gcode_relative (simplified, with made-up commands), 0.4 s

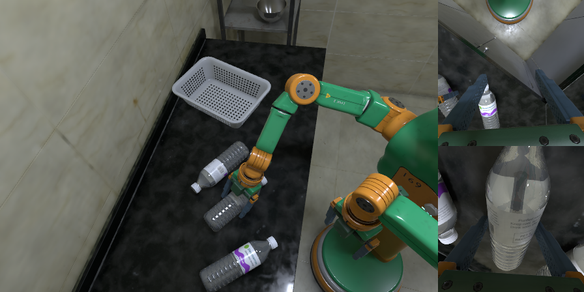R 471 -287 26, 39 -5 -92, -18 98 -13, 74. L 329 -18 205, 0 0 -100, 0 100 0, 80. Camera 603 63 906, -19 -53 -83, -87 48 -11

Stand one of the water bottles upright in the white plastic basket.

T1 G91 G1 X0.0 Y0.0 Z0.0 A0.0 B0.0 C0.0 S45.0
